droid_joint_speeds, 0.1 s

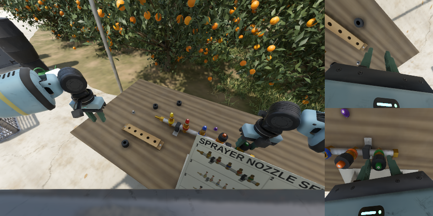R joints 99 78 -95 124 81 -80 -119, 363 -368 110, 0 1 -100, -24 -97 -1, 45. L joints 108 57 -93 107 89 -88 49, 466 300 169, 0 0 -100, 1 100 0, 34. Torso joints 473. Base. Camera 149 0 574, 69 0 -72, 0 -100 0

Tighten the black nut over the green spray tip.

[0.00, 0.00, 0.00, 0.00, 0.00, 0.00, 0.00, 0.59, 0.00, 0.00, 0.00, 0.00, 0.00, 0.00, 0.00, 0.69, 0.000, 0.000, 0.000, 0.00]
